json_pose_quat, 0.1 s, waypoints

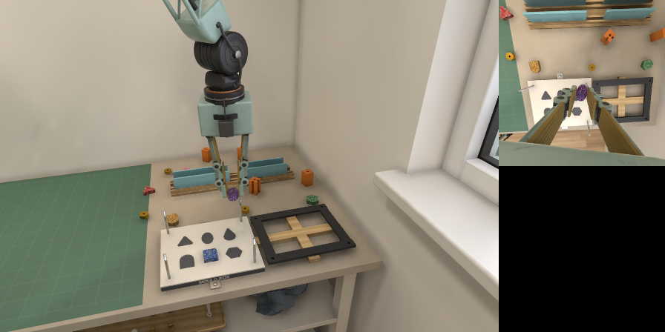R 777 -56 939, 3 0 -100, 69 -73 2, 29. Base. Camera 263 -578 1404, 65 58 -48, 66 -75 -3
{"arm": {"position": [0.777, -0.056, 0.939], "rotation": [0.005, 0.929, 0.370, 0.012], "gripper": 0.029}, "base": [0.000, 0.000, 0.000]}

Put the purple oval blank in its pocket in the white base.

{"arm": {"position": [0.697, -0.040, 0.897], "rotation": [0.000, 0.873, 0.488, 0.003], "gripper": 0.000}}
